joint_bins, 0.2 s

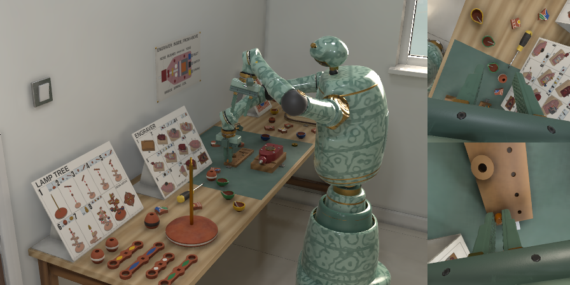R joints 92 0 -99 61 113 -92 15, 553 23 28, 0 0 -100, -97 26 0, 11. L joints 143 60 -99 111 155 -138 12, 456 333 375, 20 18 -96, 98 -1 20, 43. Torso joints 246. Base. Camera 117 2371 1079, 20 -91 -38, -98 -21 1

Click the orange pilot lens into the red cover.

135 131 130 136 135 121 134 18 128 128 128 128 128 128 128 99 128 128 128 128
